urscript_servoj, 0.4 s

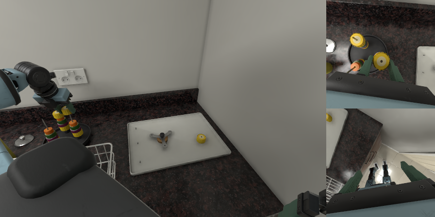R joints 170 22 -128 137 132 -52 79, 257 -111 289, 21 0 -98, 0 -100 0, 110. L joints 84 111 -78 100 85 -71 -153, 269 703 185, 28 21 -94, 60 -80 0, 42. Torso joints 520. Base. Head 35 34. Camera 79 51 553, 68 47 -56, 57 -82 0
servoj([2.9608, 0.3889, -2.2403, 2.3886, 2.3034, -0.9056, 1.3871]) # right
rq_move(0) # right
servoj([1.4657, 1.9371, -1.3529, 1.7413, 1.4878, -1.2451, -2.6617]) # left
rq_move(157) # left
set_torso([0.520])
set_base([0.000, 0.000, 0.0000])
set_head([0.6092, 0.5948])

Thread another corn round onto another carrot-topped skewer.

servoj([2.9615, 0.3902, -2.2407, 2.3899, 2.3032, -0.9054, 1.3872]) # right
servoj([1.4221, 1.9318, -1.4706, 1.7487, 1.4591, -1.0870, -2.6275]) # left
rq_move(179) # left
set_base([0.000, 0.000, -0.0004])
set_head([0.6079, 0.5948])
